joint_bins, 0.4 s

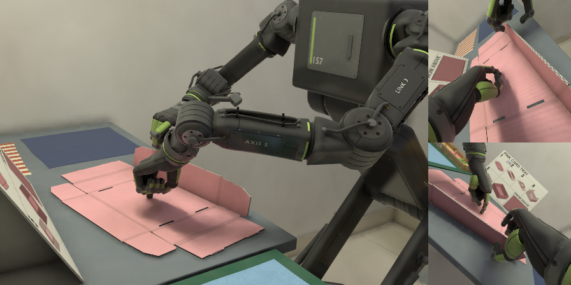R joints 26 42 -46 125 10 -62 47, 481 -124 59, 35 11 -93, 89 26 36, 28, tips 17 17 107, 16 76 108, 6 44 74, -10 40 66, -21 39 60. L joints 57 14 -51 62 74 -69 -46, 570 24 15, 0 -1 -100, -23 97 -1, 0, tips 33 -78 94, 29 -104 123, 5 -40 64, -10 -37 58, -22 -38 55. Torso joints 372. Base. Camera 981 828 438, -53 -79 -31, -84 54 3

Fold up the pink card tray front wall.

152 129 129 119 176 99 112 74 128 128 128 128 128 128 128 128 128 128 128 128 128 128 128 130 129 129 131 128 125 131 0 128 128 128 128 123 126 128 128 128 128 128 128 128 128 128 128 128 128 128
